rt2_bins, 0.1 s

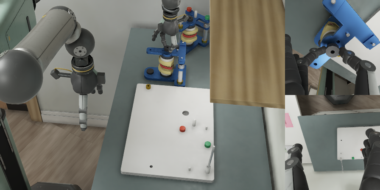R 351 -133 379, 0 0 -100, 0 100 0, 126, tips 0 -75 145, 23 74 147, 0 74 147, -23 74 147. L 571 451 172, -2 -1 -100, 57 -82 0, 22, tips 0 21 144, 23 -87 141, 0 -19 146, -23 -81 143. Base. Camera 585 -939 1223, -6 72 -70, 100 9 0

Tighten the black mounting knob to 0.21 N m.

0 128 128 128 128 128 128 0 128 128 128 128 128 128 128 128 128 128 128 128 128 128 128 128 128 92 240 128 128 128 128 129 128 128 128 128 128 128 128 128 128 128
